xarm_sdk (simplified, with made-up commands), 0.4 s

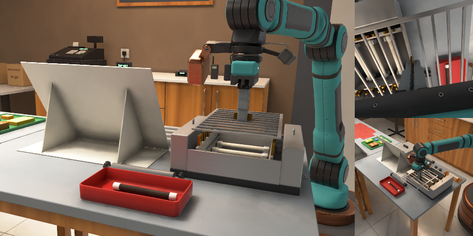R 868 116 154, 0 0 -100, 87 49 0, 4. Camera 1440 533 296, -65 -73 -21, -75 67 3
arm.set_servo_cartesian([868.2, 115.5, 154.1, -180.0, 0.0, 119.5])
arm.set_gripper_position(28)

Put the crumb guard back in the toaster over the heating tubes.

arm.set_servo_cartesian([780.5, 48.4, 153.7, -179.8, 0.1, 119.6])
arm.set_gripper_position(0)
